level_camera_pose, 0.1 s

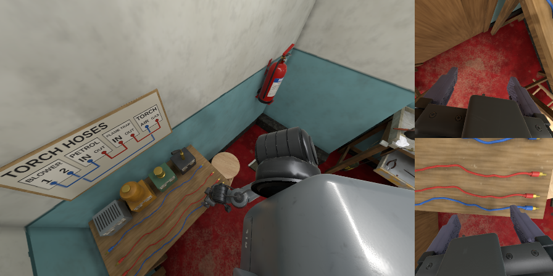R 8 840 160, -24 96 16, 54 0 84, 94. L -94 840 -282, -29 96 -4, -12 0 99, 94. Base. Head -77 56. Camera 1771, 0 83 55, 100 0 0
R502710290476596516554500584094 L476710180471596496488500599094 B500500500 E500500

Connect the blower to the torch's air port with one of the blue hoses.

L476710180471596497488500599094 B538508431
